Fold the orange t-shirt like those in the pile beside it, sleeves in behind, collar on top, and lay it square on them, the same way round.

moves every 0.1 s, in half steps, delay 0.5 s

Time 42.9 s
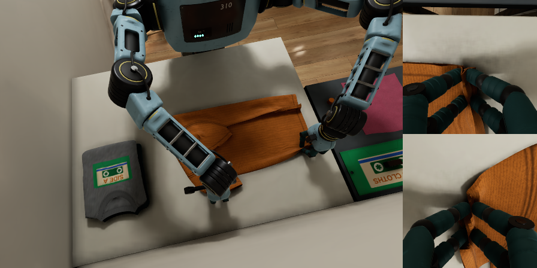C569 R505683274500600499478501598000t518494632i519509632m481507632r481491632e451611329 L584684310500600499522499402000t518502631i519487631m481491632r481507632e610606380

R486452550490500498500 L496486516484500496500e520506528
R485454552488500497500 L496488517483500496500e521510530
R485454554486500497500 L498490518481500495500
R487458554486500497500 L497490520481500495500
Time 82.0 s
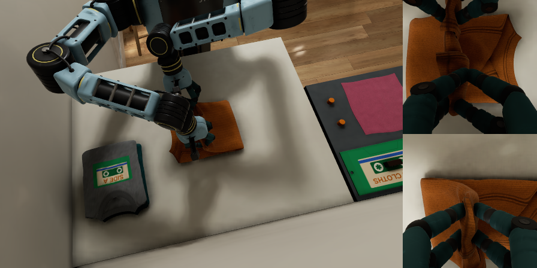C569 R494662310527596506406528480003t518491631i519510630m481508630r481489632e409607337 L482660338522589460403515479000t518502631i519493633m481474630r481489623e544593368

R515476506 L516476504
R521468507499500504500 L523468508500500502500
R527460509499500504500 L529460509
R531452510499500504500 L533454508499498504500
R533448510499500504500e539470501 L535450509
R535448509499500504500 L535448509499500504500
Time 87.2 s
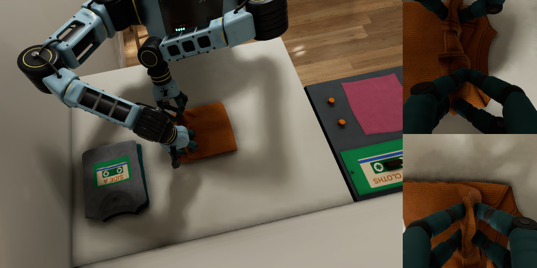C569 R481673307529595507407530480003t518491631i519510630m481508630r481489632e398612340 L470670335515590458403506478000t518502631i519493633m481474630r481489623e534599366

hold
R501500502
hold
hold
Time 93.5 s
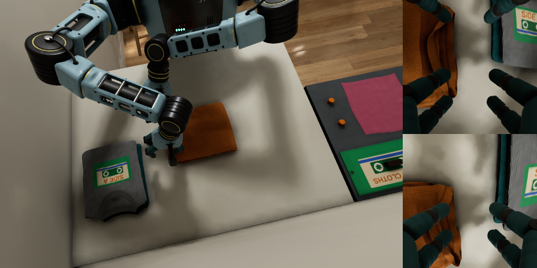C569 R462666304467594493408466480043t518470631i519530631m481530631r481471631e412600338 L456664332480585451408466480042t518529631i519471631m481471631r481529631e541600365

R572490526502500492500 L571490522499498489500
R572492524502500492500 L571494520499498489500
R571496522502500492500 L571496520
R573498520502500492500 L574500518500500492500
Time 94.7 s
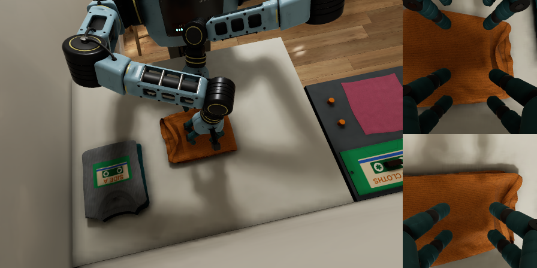C569 R495663314479598495405478479043t518470631i519530631m481530631r481471631e432600336 L489661340491585448405478480042t518529631i519471631m481471631r481529631e565594372

R548524514 L548524514502500492500
R538530512500500494500 L538530512
R531536510 L531536510
R523540508501500496500 L523540508501500496500
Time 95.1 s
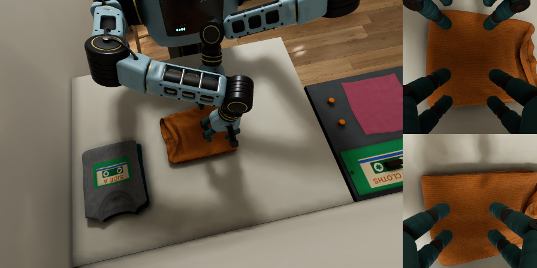C569 R507665317481598496404481479043t518470631i519530631m481530631r481471631e443602337 L501663343494586449404481479042t518529631i519471631m481471631r481529631e575594378

R517538504501500496500 L517540506
R509534504 L509534504
R505526503 L505526503500500498500
R501516502 L501516502
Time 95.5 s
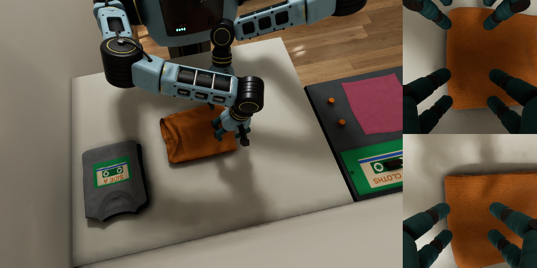C569 R515670318485599497404484479043t518470631i519530631m481530631r481471631e450605338 L509668345497586450404484479042t518529631i519471631m481471631r481529631e582595381

hold
hold
hold
hold
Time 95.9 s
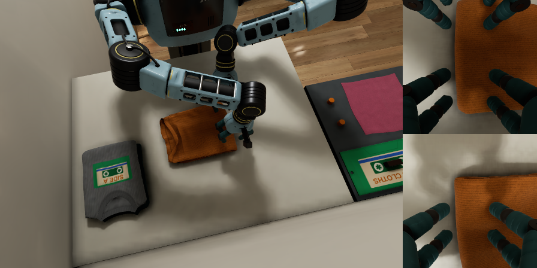C569 R518676319486599497403486479043t518470631i519530631m481530631r481471631e452608339 L512674345498587450403485479042t518529631i519471631m481471631r481529631e583598381

hold
hold
R496498501 L498498500
L496498499
Le494494499
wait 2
L500500502
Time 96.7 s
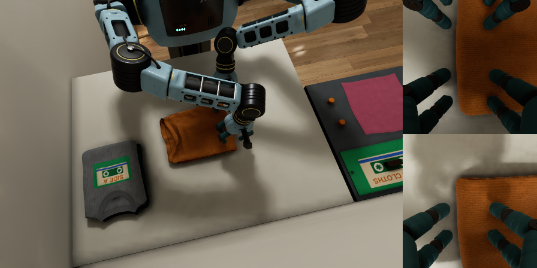C569 R519677319486599497403486479043t518470631i519530631m481530631r481471631e453609338 L512675346498587450403486479042t518529631i519471631m481471631r481529631e583600380

hold
R500500502
R500502502 L500502502
R500506502 L500506502
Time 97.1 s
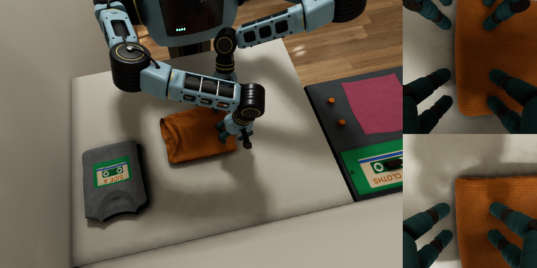C569 R518677319486599497403486479043t518470631i519530631m481530631r481471631e452609338 L512675345498587450403486479042t518529631i519471631m481471631r481529631e583599380

R498512501 L500510502
R500516502 L500514502
R500520502 L500518502
R500520502 L500520502
R500522502 L500520502
R500520502 L500518502
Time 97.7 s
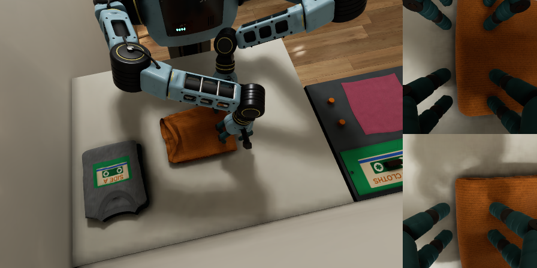C569 R518678319486599497403486479043t518470631i519530631m481530631r481471631e453609338 L512676345498587450403486479042t518529631i519471631m481471631r481529631e583599380

R500518502 L500516502
R500514502 L500512502
hold
hold
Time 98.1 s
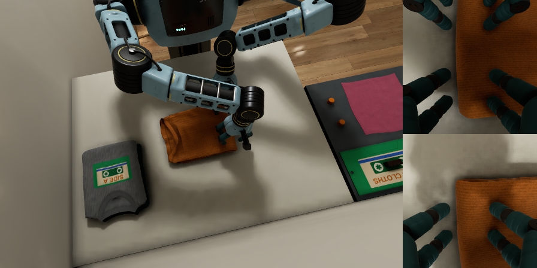C569 R519681319486599497403486479043t518470631i519530631m481530631r481471631e453611338 L512678345498587450403486479042t518529631i519471631m481471631r481529631e582600379

Ri500499500
hold
hold
R496500501t500505500i500495500m500495500r500505500 L498500501t500495500i500504500m500505500r500496500
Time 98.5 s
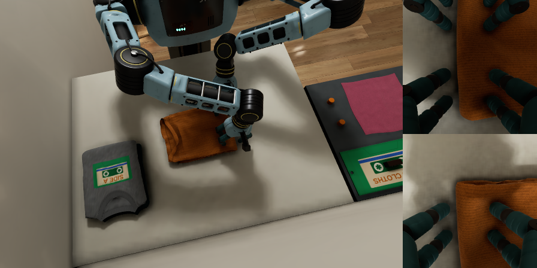C569 R519684319486599497403486479043t518470631i519530631m481530631r481471631e453612338 L512681345498587450403486479042t518529631i519471631m481471631r481529631e582602378

L496500501
R494500500 L494500500t500495500i500505500m500505500r500496500
R494502500t500504500i500495500m500495500r500505500 L492500500t500495500i500504500m500505500r500496500
R492502500t500504500i500495500 L492502500t500495500i500504500m500505500r500496500
R492502500t500504500i500495500m500495500r500504500 L492502500t500495500i500504500m500505500r500496500
R492502500t500504500i500495500r500504500 L492502500t500495500i500504500m500505500r500496500
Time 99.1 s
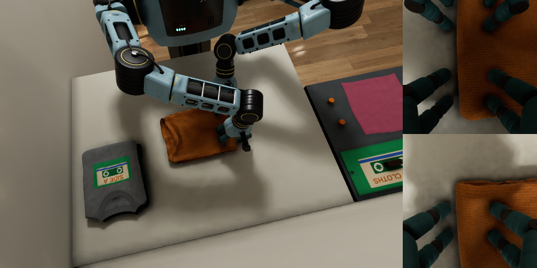C569 R518684319486599497403486479040t518473631i519528631m481528631r481473631e454613338 L512681345498587450403486479038t518527631i519472631m481473631r481528631e582602378

R492502500t500504500i500495500m500495500r500504500 L492500500t500495500i500504500m500505500r500496500
R492502500t500504500i500495500r500504500 L492500500t500495500i500504500m500505500r500496500
R492502500t500504500i500495500m500501500r500504500 Lt500495500i500504500m500506500r500501500
R492504500t500504500i500495500r500504500 L492502498t500495500i500504500m500506500
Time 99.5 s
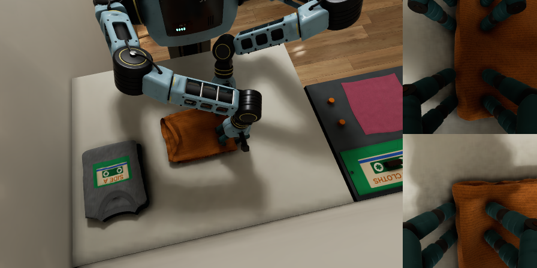C569 R518684319486599497403486479031t518478631i519525631m481525631r481478631e453612338 L511682345498587450403486479027t518520631i519477631m481479631r481524631e581602377

R492504500t500504500i500495500r500505500 L492502498t500495500i500504500m500506499
R492504500t500504500i500494500r500505500 L492502498t500495500i500504500m500507499
R492504500t500505500r500505500 L492502498t500495500i500504500m500507499
R492504498t500505500i500494500r500505500 L492502500t500495500i500499500
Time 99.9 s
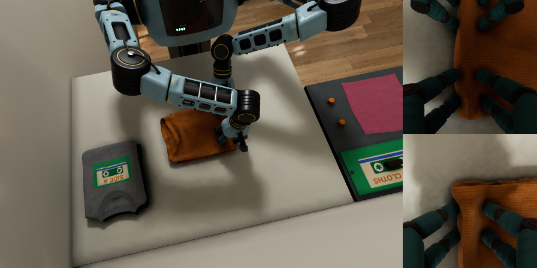C569 R516684319486599497403486479023t518482631i519521631m481521631r481482631e452612338 L510682345498587450403486479016t518514631i519482631m481482632r481521631e580603377

R490504498t500506500i500498500r500505500 L492502500t500495500m500506499
Rt500506500r500506500 Lt500495499m500506499r500500501
Rt500507499i500499499r500506499 Lm500506499
Rt500507499r500507499 Lt500497500m500506500
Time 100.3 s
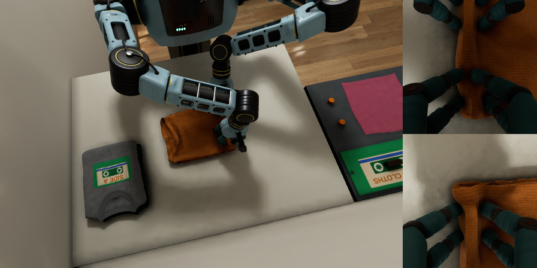C569 R516684319486599497403486479016t518486631i519518632m481522630r481486631e451612337 L509682345498587450403486479005t518508631i519486631m481487632r481523631e579603376

Rt500508499r500507499 Lm500505500
Rt500502499 Lm500506499r500500499
Ri500498499r500507499 Lt500495498i500507498m500509496r500490498
Rt500509496i500489496m500491498r500510495 Lt501484490i500525488m500525484r500472489
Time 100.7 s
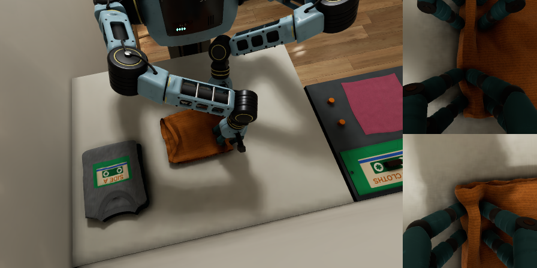C569 R515684318486599497403486479011t518490632i519517632m481522630r481490632e450612337 L508682345498587450403486479001t518502631i519485631m481491631r481524631e578603375

Rt500521489i500472487m500473490r500526483 Lt501476481i500537475m500536470r500458477
Rt500529481i500460475m500460478r500537469 Lt500474479i500540470m500538465r500457472
Rt500528480i500457471m500460475r500536467 Lm500537466r500459473
Rr500535468 Lt500475481m500536467
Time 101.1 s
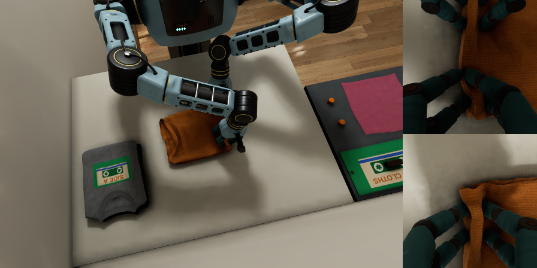C569 R515684318486599497403486479009t518494632i519519632m481524631r481493632e450612337 L508682345498587450403486479000t518500631i519485631m481495632r481525632e578603375

R500500502 L500498500
R498496501500500498500 L498494500500500498500
R496490501 L498490500
R492484500501500496500 L496484501
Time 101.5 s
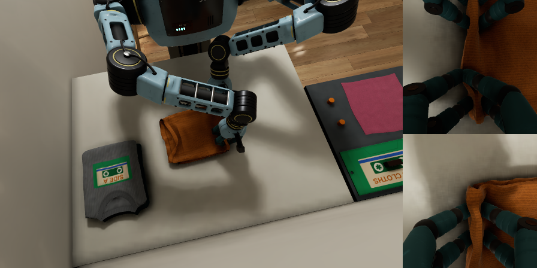C569 R514684318486599497403486479003t518498630i519516630m481518629r481500629e450612337 L508682345498587450403486479000t518497629i519488630m481499629r481519630e578603375

R490478500 L494476500500500498500
R488470499501500496500 L491470502501500496500
R486464499 L489464501
R484456498501500496500 L488458499501500496500e486470505
R480450497501500496500 L484452498501500496500e484468504
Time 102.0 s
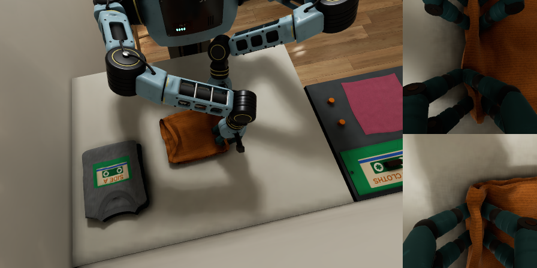C569 R514683318486599497403486479002t518498630i519516630m481518629r481500629e449611337 L508681344499587450403486479000t519497629i519488630m481499629r481519630e578603375

R478444497501500494500 L480446497500500494500
R474440496501500494500 L476440496500500492500
R470436495502500492500 L472436495502500492500
R468434494502500492500 L467432494502500492500
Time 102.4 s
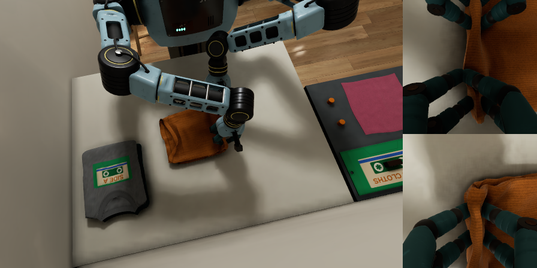C569 R513679318488599497403488479002t518498630i519516630m481518629r481500629e446609336 L507676344500587451403488479000t519497629i519488630m481499629r481519630e577600375

R467432494502500492500 L463430493502500492500
R467430492502500492500 L463430493502500492500
R467430492502500492500 L463430491502500492500
R469432492502500492500e461472509 L467432494502500492500
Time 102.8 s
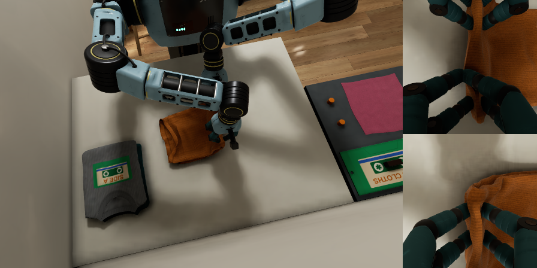C569 R509670317491600498403491479002t518498630i519516630m481518629r481500629e441605336 L504668344503587451403491479000t519497629i519488630m481499629r481519630e574595376

R470434495501500494500 L472434495
R472434495502502492500 L478436497500504492500
R475436494502506492500 L484436496500506490500
R477438494500510490500m500462476 L488438497500510490500
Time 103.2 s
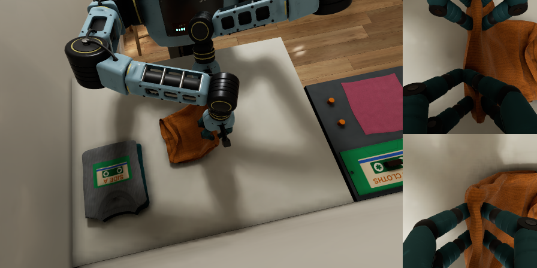C569 R504659316496600499402496479002t518498630i519516630m481518629r481500629e433601336 L498657342507587452402496478000t519497629i519488630m481499629r481519630e569590376

R479440493501512488500 L493440496501512488500
R481440493501514488500 L495440497501514488500r500460474
R483442494501516488500 L497442497501516488500
R483444494501516488500 L497444495501516488500
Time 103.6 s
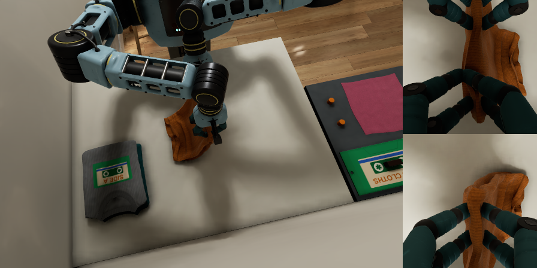C569 R500649314500600500402500479002t518498630i519516630m481518629r481499629e427597337 L494646341510588453402500479000t519497629i519488630m481499629r481519630e564586376

R483448494501516488500 L497448495501516488500
R485452494501518488500 L500452494501518488500
R483456494501522486500 L501458494499522485500
R485460494499526485500 L506460493499526485500
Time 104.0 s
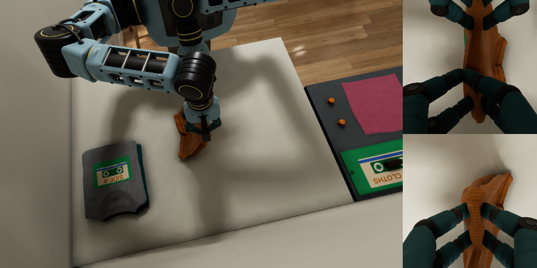C569 R496639313507600500401507486002t518498630i519516630m481518629r481499629e422594339 L493637340512587452401506486000t519497629i519488630m481499629r481518630e561583377

R484462496498528485500 L508462494498528485500
R486464497498530485500 L510464492498530485500
R487466495498530485500 L515466491496532484500
R487468495498530485500 L516468492498532485500
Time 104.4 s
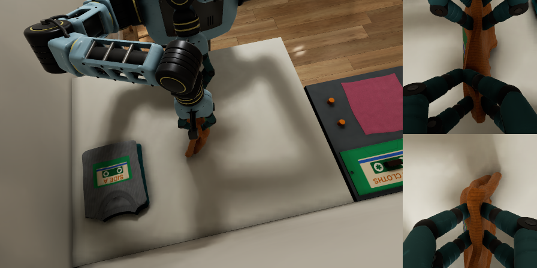C569 R494632312512599500401512494002t518497630i519516630m481518629r481499629e418592340 L492630339514587452401512494000t519497629i519488630m481499629r481518630e560581379

R489472495498530485500 L517472490497530487500
R491476496499528487500 L519476490497526487500
R493480496499524489500 L516480492497524489500
R493482496498520491500 L516484494497520489500
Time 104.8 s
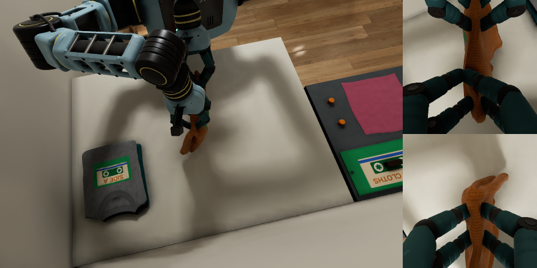C569 R492625310521598496403521510002t518498630i519516630m481518629r481499629e413591342 L493623337513585449403521510000t519497629i519488630m481499629r481518630e561579380

R494486499498518491500e485494511 L514486493498518491500e515498508
R496490499498514493500 L512490495500514494500
R496492499500512494500 L511492497500512494500
hold
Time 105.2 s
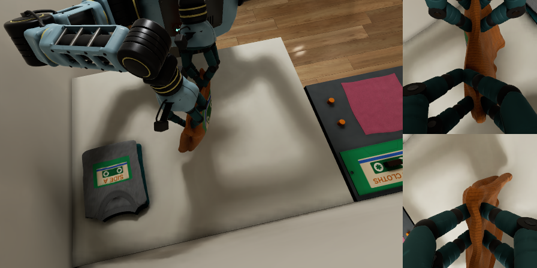C569 R490621309528596492408529525002t518498630i519516630m481518629r481499629e408591343 L496618335511583446408529526000t519497629i519488630m481499629r481518630e564579381

hold
hold
hold
R499498504498502500500
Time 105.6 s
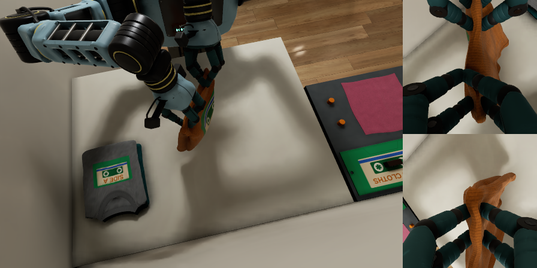C569 R489619308531594488412533534002t517498630i519516630m481518629r481499629e406590345 L498616334509582444412533534000t519497629i519488630m481500629r481518630e566579383

hold
hold
R501500502500500500500 L503500505
hold
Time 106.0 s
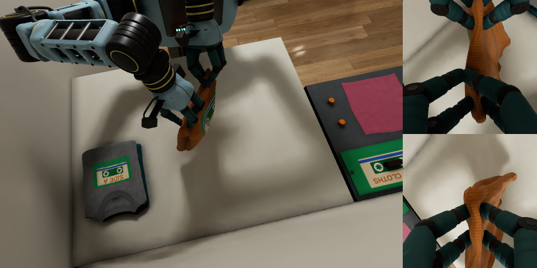C569 R489618308532594487413534536002t517498630i519516630m481518629r481499629e405590345 L499616333509582444413534536000t519497629i519488630m481500629r481518630e567579383

hold
hold
hold
hold
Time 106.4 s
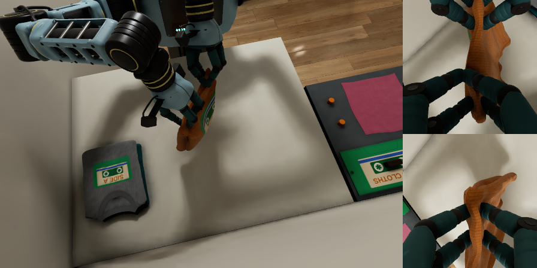C569 R489618308532594486413535536002t517498630i519516630m481518629r481499629e405590345 L499616333509582444413534536000t519497629i519488630m481500629r481518630e567579383

hold
hold
Re501476515
Re502456527
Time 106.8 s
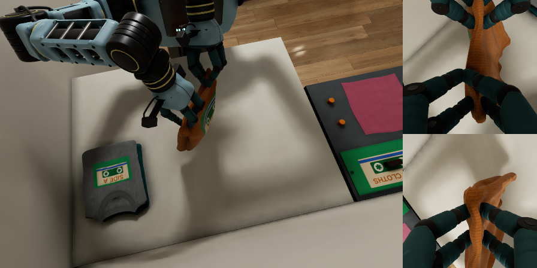C569 R489618308532594487413534536002t517498630i519516630m481518629r481499629e405590345 L499616333509582444413534536000t519497629i519488630m481500629r481518630e568579383

Re504440540
Re509434546
Re515434549
Re519438550
hold
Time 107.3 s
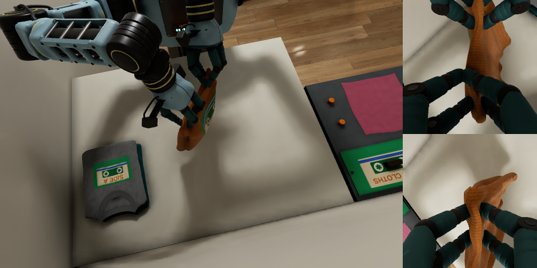C569 R489619308532594487413534536002t517498630i519516630m481518629r481499629e405589346 L499616333509582444413534536000t519497629i519488630m481500629r481518630e568579383

hold
Re506488510
L500498502
R500498502
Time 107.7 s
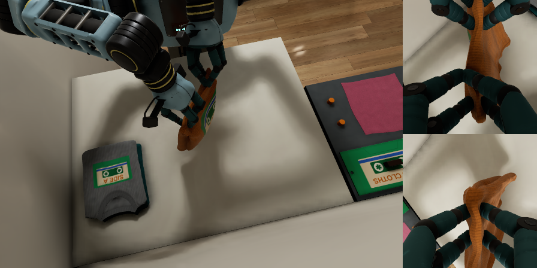C569 R489619308532594487413534536002t517498630i519516630m481518629r481499629e406579353 L499616334509582444413534536000t519497629i519488630m481500629r481518630e568579383

Lm500535468
hold
hold
B500501493
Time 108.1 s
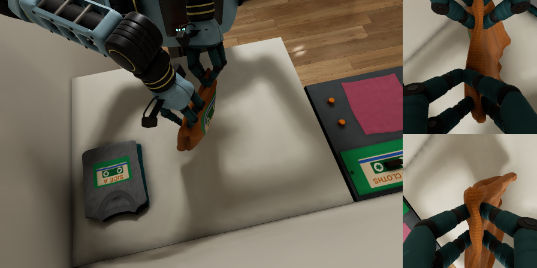C569 R489618308532594487413534536002t517498630i519516630m481518629r481499629e407574357 L499616334509582444413534536000t519497629i519488630m481500629r481518630e568579383

B501504481
B502507466
B502510453
B503512442
B503514434
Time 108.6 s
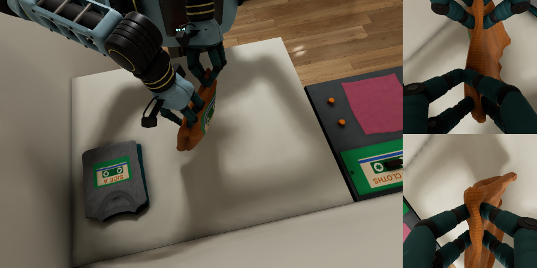C569 R489618308532594487413534536002t517498630i519516630m481518629r481499629e408573358 L499616333509582444413534536000t519497629i519488630m481500629r481518630e567579383

B504515428
B504516426
B504515427
B504514432
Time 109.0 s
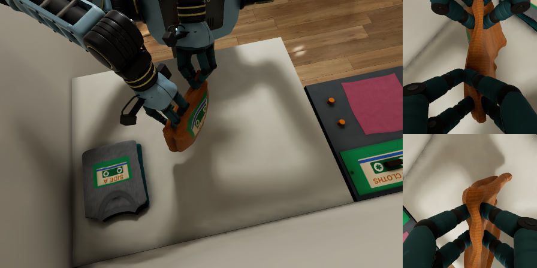C569 R478618308530594483418534546002t517498630i519516630m481518629r481499629e404573365 L491616332503582443418534546000t519497629i519488630m481500629r481518630e565579375

B503513439
B502511449
B502508462
B502505476
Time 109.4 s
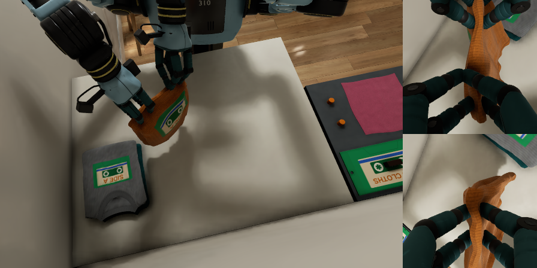C569 R460618311527594478428534560002t517498630i519516630m481518629r481500629e398573382 L478616332492582444428534560000t519497629i519488630m481500629r481518630e558579359

B501502490
hold
hold
hold
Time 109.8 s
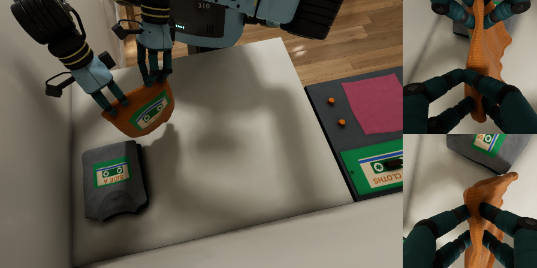C569 R443618317522594473441534573002t517498630i519515630m481517629r481500629e395573398 L464616334481582446441534573000t519497629i519488630m481500629r481518630e549579346

hold
hold
hold
hold
